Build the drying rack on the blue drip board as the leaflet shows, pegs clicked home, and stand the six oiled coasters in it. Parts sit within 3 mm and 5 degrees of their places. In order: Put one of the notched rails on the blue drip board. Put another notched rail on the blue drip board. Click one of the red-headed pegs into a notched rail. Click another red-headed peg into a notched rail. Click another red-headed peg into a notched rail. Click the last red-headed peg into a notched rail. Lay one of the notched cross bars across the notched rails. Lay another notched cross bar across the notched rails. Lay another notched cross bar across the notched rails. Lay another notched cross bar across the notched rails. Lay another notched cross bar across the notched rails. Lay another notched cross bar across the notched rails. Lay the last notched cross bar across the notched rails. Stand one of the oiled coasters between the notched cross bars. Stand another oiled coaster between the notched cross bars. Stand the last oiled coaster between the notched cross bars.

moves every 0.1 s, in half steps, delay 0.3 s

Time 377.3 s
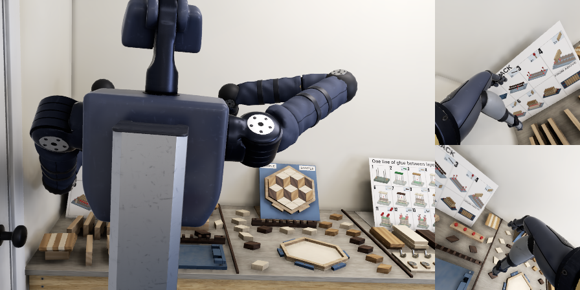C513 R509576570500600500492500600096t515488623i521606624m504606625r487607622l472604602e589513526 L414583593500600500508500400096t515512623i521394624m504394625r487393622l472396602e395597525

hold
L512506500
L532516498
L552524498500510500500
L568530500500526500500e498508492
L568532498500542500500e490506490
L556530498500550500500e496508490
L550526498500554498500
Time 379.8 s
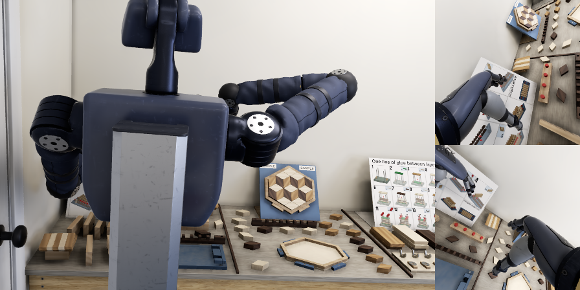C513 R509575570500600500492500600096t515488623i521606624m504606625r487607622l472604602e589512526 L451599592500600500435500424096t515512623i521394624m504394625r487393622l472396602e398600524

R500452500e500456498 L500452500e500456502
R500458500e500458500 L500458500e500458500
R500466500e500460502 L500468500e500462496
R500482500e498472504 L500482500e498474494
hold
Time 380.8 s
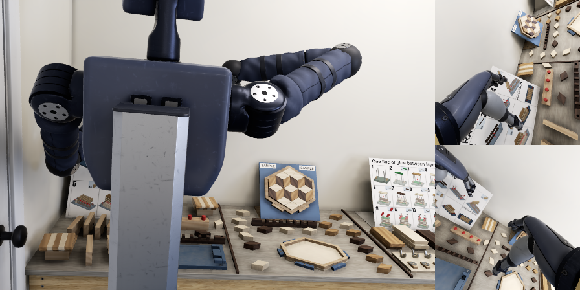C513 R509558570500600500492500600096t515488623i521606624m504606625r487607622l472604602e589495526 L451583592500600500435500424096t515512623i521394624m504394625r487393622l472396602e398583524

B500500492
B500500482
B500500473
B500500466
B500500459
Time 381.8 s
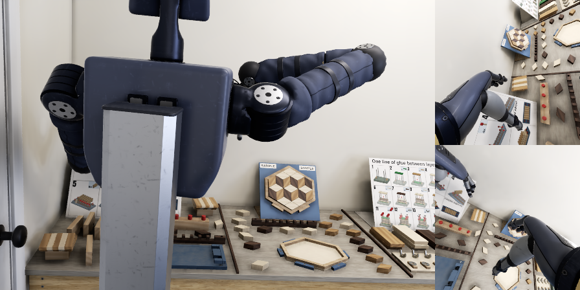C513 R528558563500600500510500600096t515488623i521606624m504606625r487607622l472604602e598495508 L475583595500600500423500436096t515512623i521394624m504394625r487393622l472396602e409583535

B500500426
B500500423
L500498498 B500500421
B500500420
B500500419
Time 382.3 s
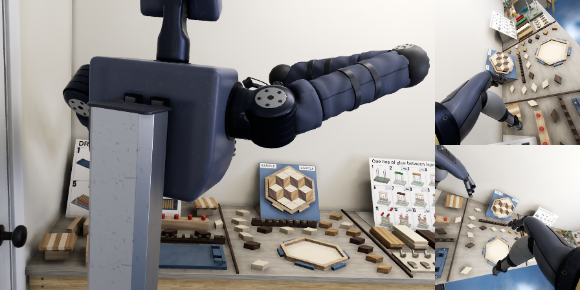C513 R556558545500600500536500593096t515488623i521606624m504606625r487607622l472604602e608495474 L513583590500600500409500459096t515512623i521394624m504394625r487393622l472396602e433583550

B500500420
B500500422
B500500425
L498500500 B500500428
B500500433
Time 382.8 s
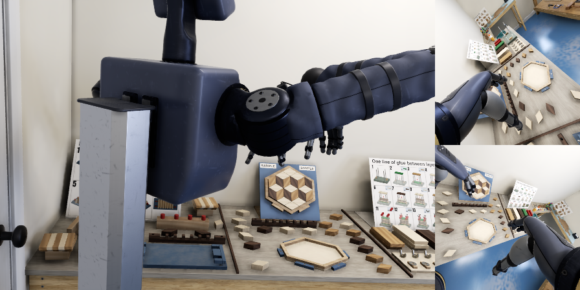C513 R580558516500600500563500578096t515488623i521606624m504606625r487607622l472604602e608495433 L553583572500600500401500489096t515512623i521394624m504394625r487393622l472396602e464583559

B500500438
B500500444
L498500502 B500500450
B500500457
B500500464
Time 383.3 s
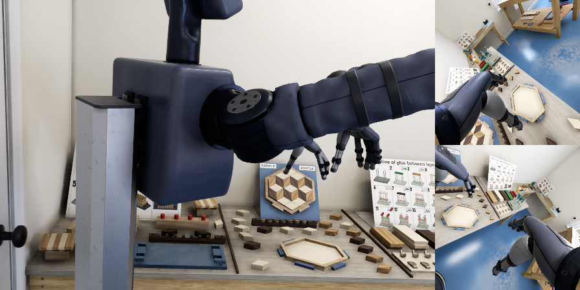C513 R593558487500600500581500559096t515488623i521606624m504606625r487607622l472604602e598495398 L581583548500600500401500516096t515512623i521394624m504394625r487393622l472396602e493583558

B500500472
L498500502 B500500481
R500500504 B500500490
L498500504 B502500497
B509500500
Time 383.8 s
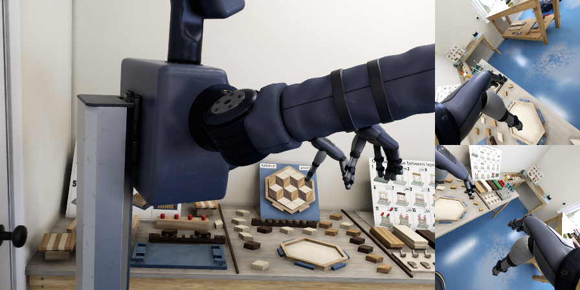C513 R596558470500600500588500547096t515488623i521606624m504606625r487607622l472604602e588495380 L594583532500600500404500529096t515512623i521394624m504394625r487393622l472396602e509583554

B521500500
R506502504 B533500500
B543500501
B551500501
B557500500
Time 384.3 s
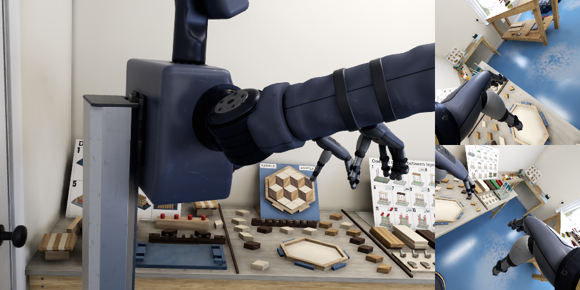C513 R600558471501600500589499546096t515488623i521606624m504606625r487607622l472604602e590495380 L598582534501600500405501531096t515512623i521394624m504394625r487393622l472396602e515583556

B560500500
B560500500
B557500500
B552500500
B545500500
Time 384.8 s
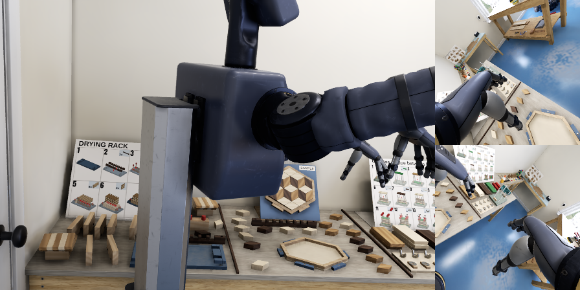C513 R629558486500600500589500546096t515488623i521606624m504606625r487607622l472604602e616495394 L627583548500600500405500530096t515512623i521394624m504394625r487393622l472396602e540583569

B535500500
B524500500
B511500501
B502500504
B499500511
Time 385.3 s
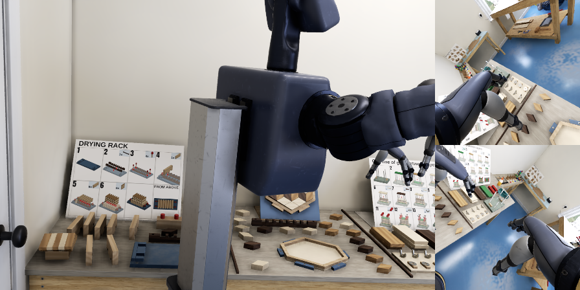C513 R652559498499600500589501546096t515488623i521606624m504606625r487607622l472604602e640495406 L650584560500600500405500531096t515512623i521394624m504394625r487393622l472396602e564583581

B500500520
B500500530
R504502508 L504504508 B500500540
B500500548
B500500555
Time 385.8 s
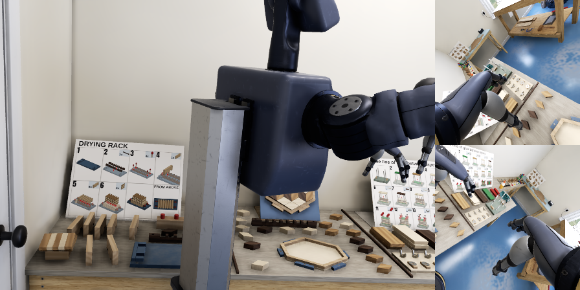C513 R651558503500600500587500550096t515488623i521606624m504606625r487607622l472604602e645495411 L646582565500600500404500526096t515512623i521394624m504394625r487393622l472396602e563583584

L494498500 B500500561
B500500567
R500500502 B500500572
L500500502 B500500575
B500500577
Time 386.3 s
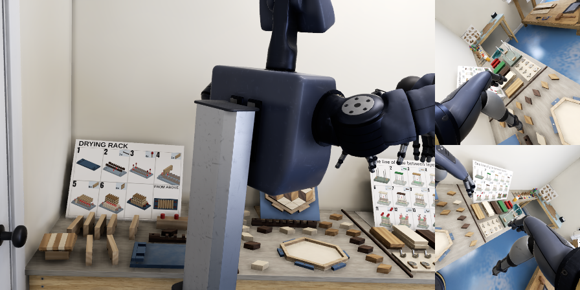C513 R644558527500600500575500567096t515488623i521606624m504606625r487607622l472604602e657495434 L627583587500600500400500506096t515512623i521394624m504394625r487393622l472396602e543583588

B500500579
B500500579
B500500577
B500500574
B500500571
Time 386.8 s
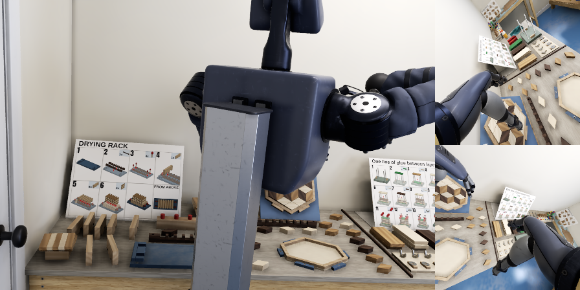C513 R626558559500600500552500586096t515488623i521606624m504606625r487607622l472604602e665495472 L592583611500600500403500476096t515512623i521394624m504394625r487393622l472396602e512583587

B500500566
B500500560
B500500553
B500500545
R502500498 L502500498 B500500536
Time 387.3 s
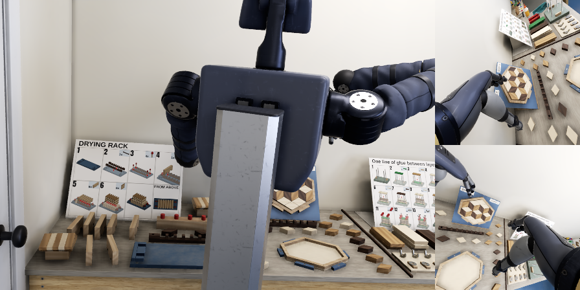C513 R602558582500600500527500596096t515488623i521606624m504606625r487607622l472604602e663495510 L555583622500600500413500451096t515512623i521394624m504394625r487393622l472396602e484583577

L504500498 B500500527
R504500498 B500500518
B500500509
R502500498 L504498500
R502500498
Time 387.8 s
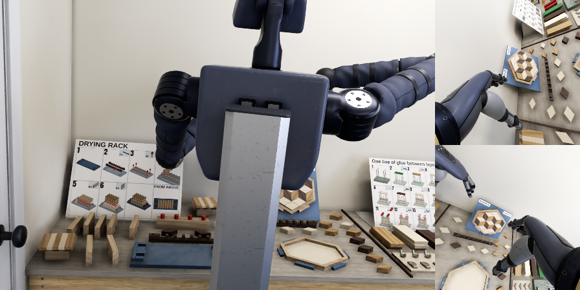C513 R587558591500600500512500599096t515488623i521606624m504606625r487607622l472604602e657495531 L534583624500600500421500438096t515512623i521394624m504394625r487393622l472396602e470583567

hold
hold
hold
hold
Li499500500m500510500r500504501
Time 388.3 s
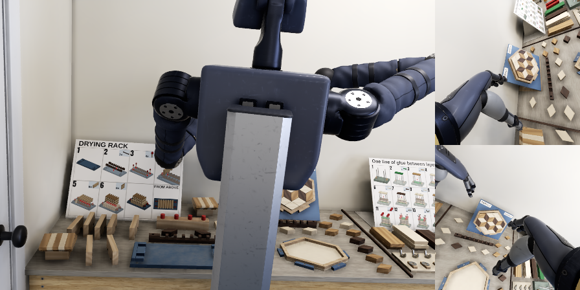C513 R587558591500600500511500599096t515488623i521606624m504606625r487607622l472604602e656495532 L534583624500600500422500438096t515512623i521394624m504394625r487393622l472396602e469583567

Li497500500m500534493r500524499l501512505
Li495500500m501555471r501558481l504543504
Li495500500m502550457r502561455l507563481
Lm502529461r503540449l506551455
Lm501509478l503524457
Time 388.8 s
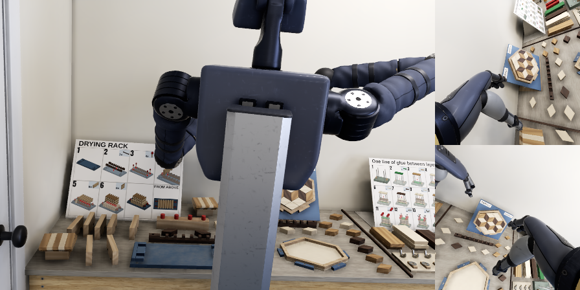C513 R587558591500600500511500599096t515488623i521606624m504606625r487607622l472604602e656495532 L534583624500600500422500438092t515512623i519394624m504416623r487408622l472402605e469583567

Lm501502492l500502476
Lm500500494l500500494
Lr500499496l501500496
hold
Lr500500498
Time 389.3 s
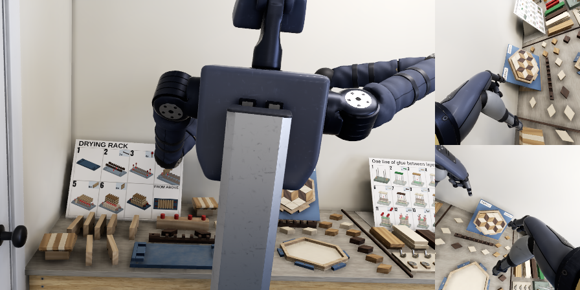C513 R586558591500600500511500599096t515488623i521606624m504606625r487607622l472604602e656495532 L534583624500600500422500438072t515512623i515395624m506456578r490460569l478461563e469583567

hold
hold
L514520494500502500500t500492502i500514502
L532542490502506500500t500488502i500516502
L552562484504512502500t500490501i500514501e502514486
L568578478506516502500t500489500i500504500e502514486
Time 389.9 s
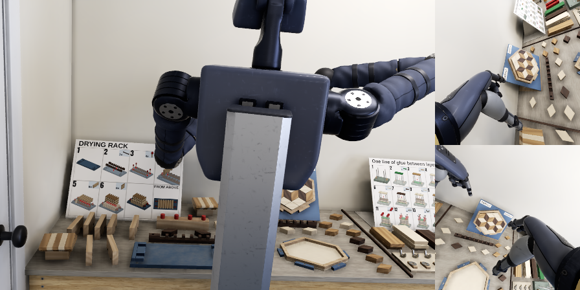C513 R586558591500600500511500599096t515488623i521606624m504606625r487607622l472604602e656495532 L534583624500600500422500438072t515512623i515395624m506456574r490460567l479461560e469583567

L572586474506520502500t500498500i500504500r500500499e502510490
L576588472508524502500t500482500i501519499m500500498r500500498l500499498e512508492
L576588474508524502500t500499500i500501500m500501500r500500499l500499500e526514488
L574590474508526502500t500485499i500511499m500500499r500499499l500499499
L574592474510528502500t500506499i499489500m500500501r500500501l500500501
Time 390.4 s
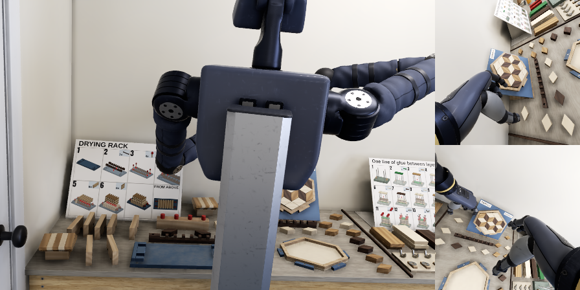C513 R587558591500600500511500599096t515488623i521606624m504606625r487607622l472604602e656495532 L550603618498600504413500450049t515498625i515412626m506456574r490460566l479461560e470586563

L570592476510528502500
L562596482510528502500
L550596488508526502500
L530578494506518502500
L512554502504510500500
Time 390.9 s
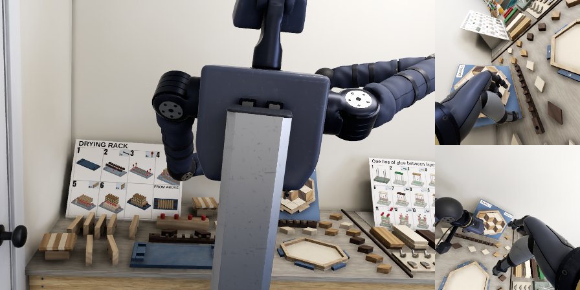C513 R587558591500600500511500599096t515488623i521606624m504606625r487607622l472604602e656495532 L570629612497599513403500474044t515494624i515413626m506456574r490460566l479461560e480590560

L504530502
L500510502502502498500
hold
L500500500500500500500
hold
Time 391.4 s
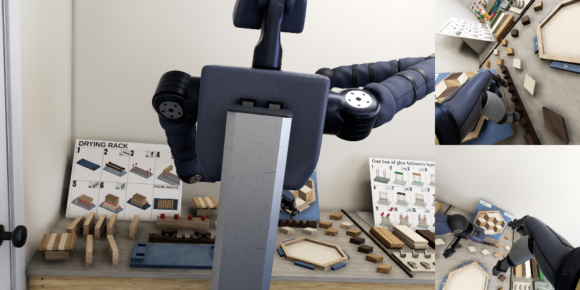C513 R587558591500600500511500599096t515488623i521606624m504606625r487607622l472604602e656495532 L576645612498599517401500486047t515495624i515411625m506456574r490460566l479461560e488591558

hold
L500514500
L502526500
L502524498500502502500
L500514500t500494500i500504500
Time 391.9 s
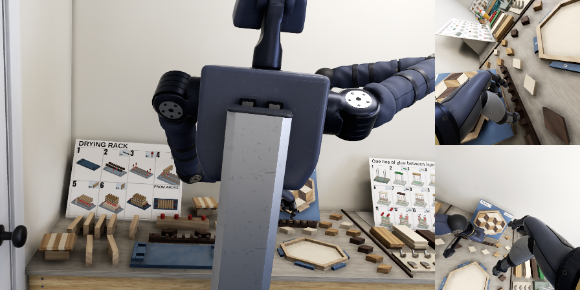C513 R587558591500600500511500599096t515488623i521606624m504606625r487607622l472604602e656495532 L577645612498598517401500486047t515495624i515411625m506456574r490460566l479461560e488591558

hold
Lt500494500i500505500
Lt500499500i501505500
Li501505500
Lt500496500i501504500
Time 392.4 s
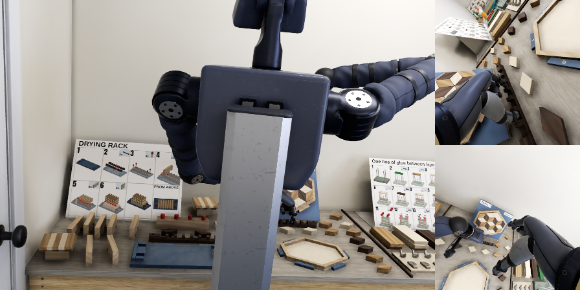C513 R587558591500600500511500599096t515488623i521606624m504606625r487607622l472604602e656495532 L577649612497598517401500487044t515493624i514413625m506456574r490460566l479461560e490591558

Lt500488500i501510500m500500498r500499498l500500498
Lt500481499i501516499m500500497r500500497
L498502500500500500500t501481499i502517499m500500497l501500497
Lt501481498i502518498m500500497r500500497
Lm500500497r500500497l501499497
Lm500500497
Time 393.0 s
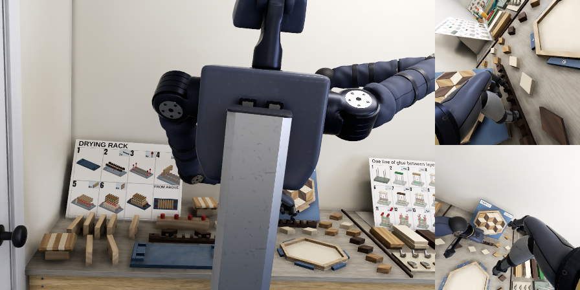C513 R586558591500600500511500599096t515488623i521606624m504606625r487607622l472604602e656495532 L577649612497598517401500487041t515491624i515415625m506456572r490460564l479461558e490591558

L500500500i501518499m500500497r500500497l500500498
L500480500m500500497r500500497l500500498
L496458498
L478446484498500498500m500500497r499499497l500499498
L454446466496500498500
L428454448494500498500
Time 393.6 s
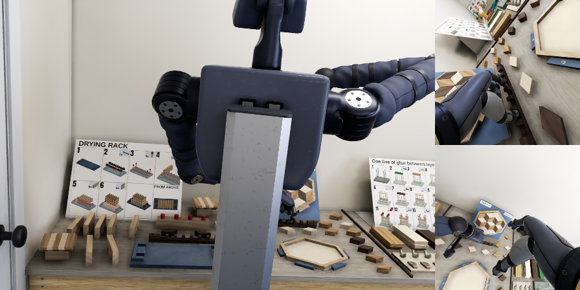C513 R587558591500600500511500599096t515488623i521606624m504606625r487607622l472604602e656495532 L576648612497598517401499487040t515491624i515415625m506456567r491460560l479460554e489591558

L410464434492500498500m500499498r500499499l500499499
L402474428492500498500
L400478426492500498500
L400484426492500500500r500498499l500500499
L402488426492500500500
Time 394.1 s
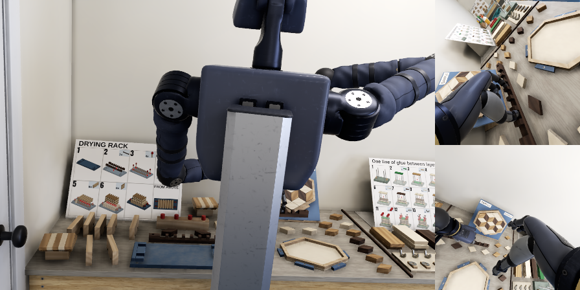C513 R587558591500600500511500599096t515488623i521606624m504606625r487607622l472604602e656495532 L562635601499599514401501487040t515490624i515415625m506456564r490459557l478459552e470594554

L400490426492500498500
L398492426492500498500
L398496424492500500500
L400498424492500500500
L400500426492500498500
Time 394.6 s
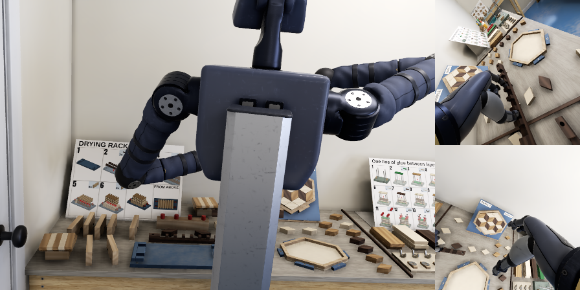C513 R587558591500600500511500599096t515488623i521606624m504606625r487607622l472604602e656495532 L534630580501600508401502487041t515490624i515415625m506455563r490457556l478458551e440593539

L400504426492500498500
L402508426492500498500
L402512428492500498500
L406522432492500498500
L416530440492500498500
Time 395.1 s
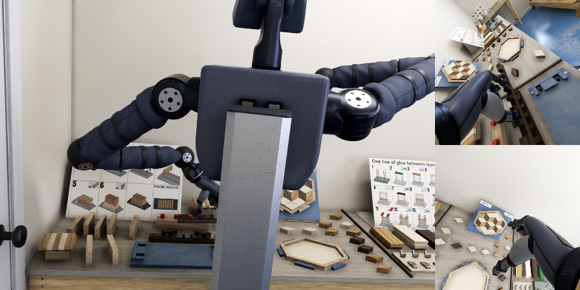C513 R586558591500600500511500599096t515488623i521606624m504606625r487607622l472604602e656495532 L506630559503600501401503486041t515490624i515415625m506455563r490457556l478458551e411573521

L444536460494500500500
L472536480496500500500
L490524492
L496510498
hold
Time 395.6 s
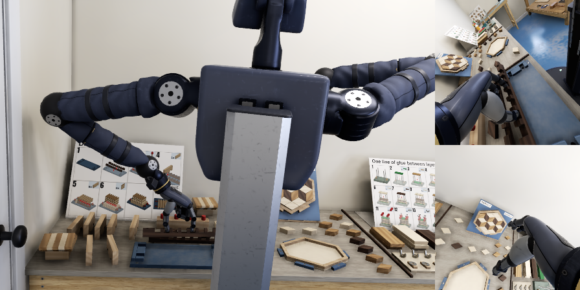C513 R586558591500600500511500599096t515488623i521606624m504606625r487607622l472604602e656495532 L483636542504600495401504486041t515490624i515415625m506455563r490457556l478458551e398544516

hold
hold
L500508498
L498516498498502502500
L498516498
L498510500500500500500
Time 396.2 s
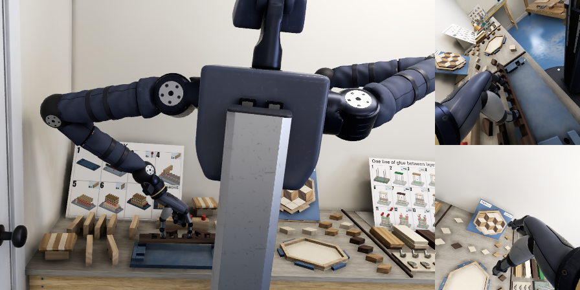C513 R586558591500600500511500599096t515488623i521606624m504606625r487607622l472604602e656495532 L482640540505600494401504486041t515490624i515415625m506455563r490457556l478458551e399545515

L496504500
L494502498
L496504498500502504500
L500506500500502506500
L500504506500500504500
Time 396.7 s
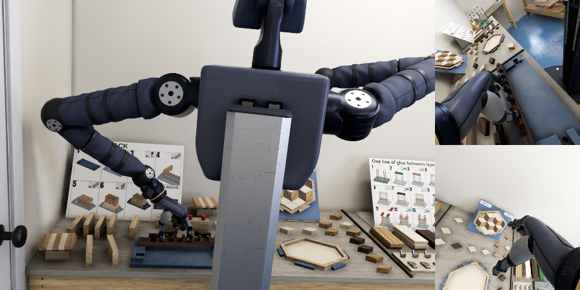C513 R586558591500600500511500599096t515488623i521606624m504606625r487607622l472604602e656495532 L481643540504600493401503486041t515490624i515415625m506455563r490457556l478458551e399548515

L498502506502500502500
L498504500514500504500
L500506492528500504500
L502508486532500504500
L502510484528500504500
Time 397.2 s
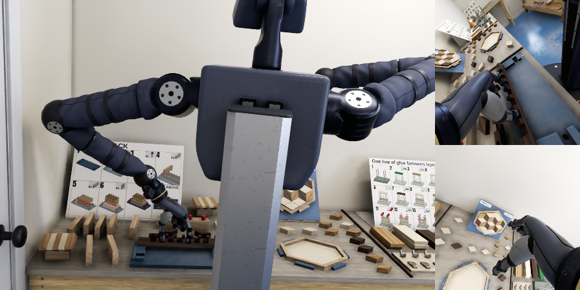C513 R587558591500600500511500599096t515488623i521606624m504606625r487607622l472604602e656495532 L481644541501600494401500487040t516490624i515414625m506455563r490457556l478458551e399549514

L500514488516500500500t503482499
L500518494
L498518496t503481499
L496518496500502498500
hold
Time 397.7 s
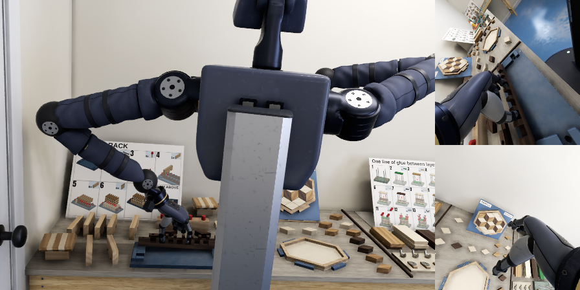C513 R587558590500600500511500599096t515488623i521606624m504606625r487607622l472604602e656495532 L482644539497599517401499487041t513491624i514415625m506455563r490457556l478458551e399550507

hold
L496490496
L496468496498500496500
L502470500496500490500t501483498i502519498
L504486502494498488500
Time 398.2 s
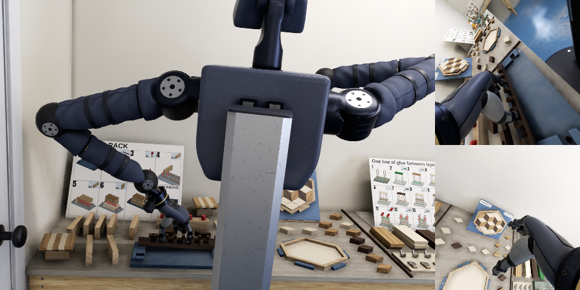C513 R587558590500600500511500599096t515488623i521606624m504606625r487607622l472604602e656495532 L482644539496598518401498487041t513492624i514416625m506455563r490457556l478458551e399550506

hold
L502498500
L502500500500500498500
L500500500
hold
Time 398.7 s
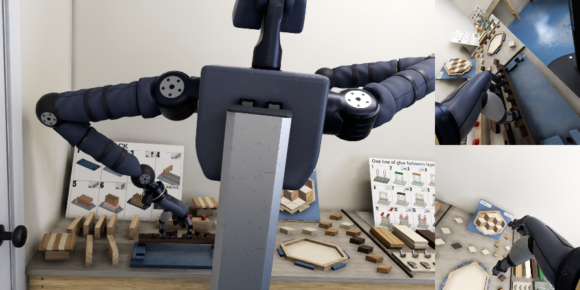C513 R586558591500600500511500599096t515488623i521606624m504606625r487607622l472604602e656495532 L482640539502599514401504486041t515491624i515416625m506455563r490457556l478458551e398544510

hold
hold
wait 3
L500508504488500500500
L500514508476502500500
L500514508482502498500
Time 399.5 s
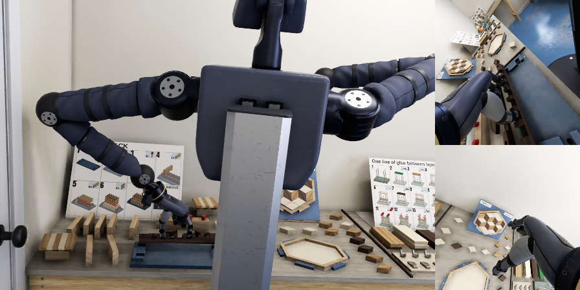C513 R586558591500600500511500599096t515488623i521606624m504606625r487607622l472604602e656495532 L482640539502599514401504486041t515491624i515416625m506455563r490457556l478458551e398544510

L500510502492500498500t500481498e504514498
L496506498
L494502496
L496502498500502502500
L500506500500502506500
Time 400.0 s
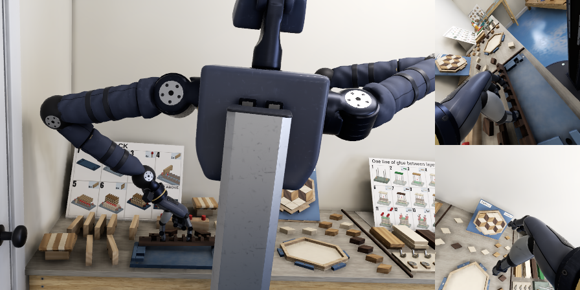C513 R586558591500600500511500599096t515488623i521606624m504606625r487607622l472604602e656495532 L482643540503600502401503486041t515491624i515416625m506455563r490457556l478458551e399547514

L502506504
L500502508500500504500
L500502502510500504500
L502504492526500504500
L504506486532500502500
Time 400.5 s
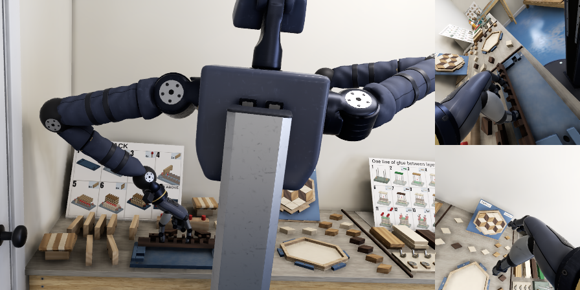C513 R587558591500600500511500599096t515488623i521606624m504606625r487607622l472604602e656495532 L481644540500600502401501487041t514491624i515415625m506455563r490457556l478458551e399548513

L504508486530500502500
L502508492520500502500
L500510498
L500508500
hold
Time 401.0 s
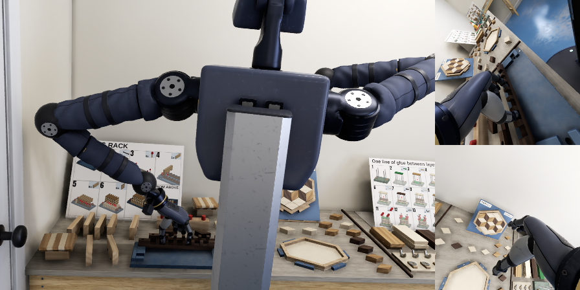C513 R586558591500600500511500599096t515488623i521606624m504606625r487607622l472604602e656495532 L482645539497598522401500487041t514491624i515415625m506455563r490457556l478458551e400551503

hold
hold
Lt501484499i501515499
Lt500494500i500506500
L500500500t500501500i500499500
Lt500502500i500498500
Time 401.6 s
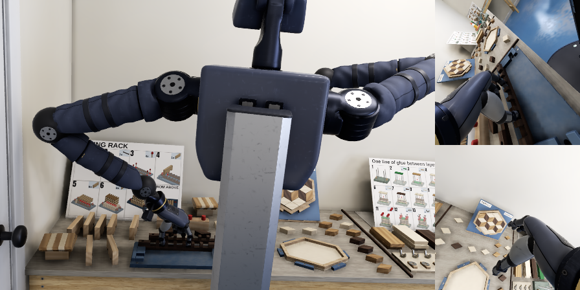C513 R586558591500600500511500599096t515488623i521606624m504606625r487607622l472604602e656495532 L482647539497597525401500487041t514491624i515415625m506455563r490457556l478458551e400553500

Lt500503500i500497500
Lt500503500i500497500
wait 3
L500498500
L500496500
L502484506
L504468514
L510458544m500501504r500501502l500501501
L518456576t501500500m500502507r500502506l501502506
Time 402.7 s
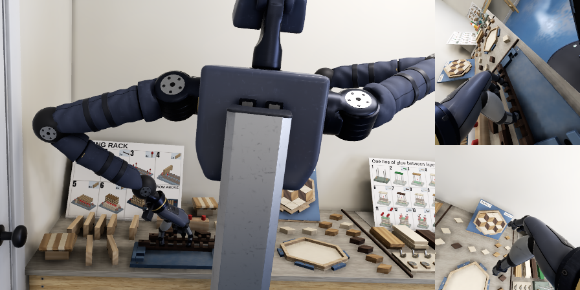C513 R586558591500600500511500599096t515488623i521606624m504606625r487607622l472604602e656495532 L482646539497597525401500487048t514495624i514411625m506455563r490457556l478458551e400552501

L524458600496494500500m500501509r500501504l500501504
L532462610492484498500r500503505l501501503
L538468614490476494500i501500500m500500505r500502504l501501503
L540474616488470494500m500500503
L542478618484464494500
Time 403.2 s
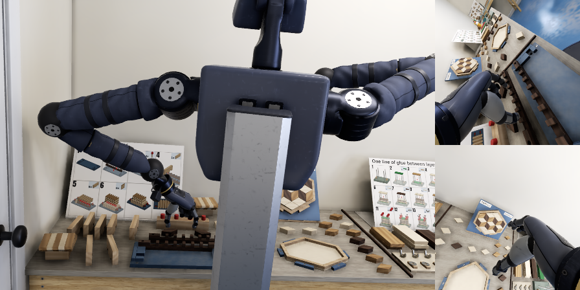C513 R586558591500600500511500599096t515488623i521606624m504606625r487607622l472604602e656495532 L485636554496597524401500485047t514496624i514411625m506457569r490459560l478460555e400551511

L544480618484462492500r500500502l500500502
L548480614484462492500
L548478608484464494500r500499501
L542476584490474496500r500499501l500500501
L532478552496488498500
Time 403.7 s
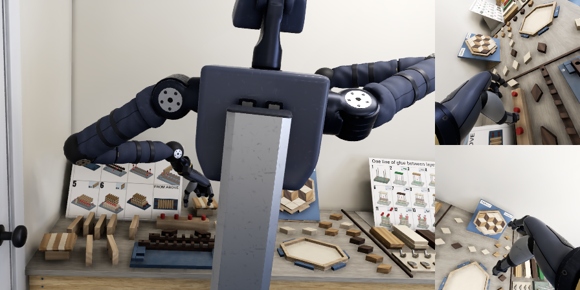C513 R586558591500600500511500599096t515488623i521606624m504606625r487607622l472604602e656495532 L497629586497600509410501456047t515495624i515411625m506457574r490461564l479461558e414575524

L518486526500496500500
L508494510502498500500
hold
hold
hold
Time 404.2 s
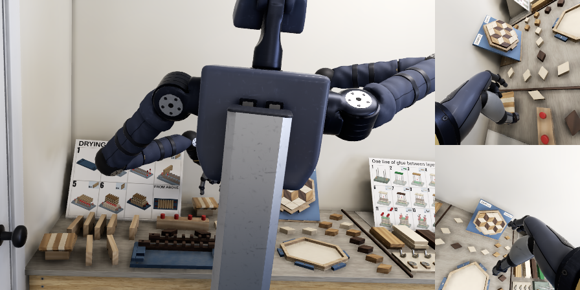C513 R587558591500600500511500599096t515488623i521606624m504606625r487607622l472604602e656495532 L507623606500600499420499440047t515495624i515411625m506457574r490460566l479461560e429584539

B500500501
L500498500 B500500506
B500500518
B500500532
L496502500 B500500545
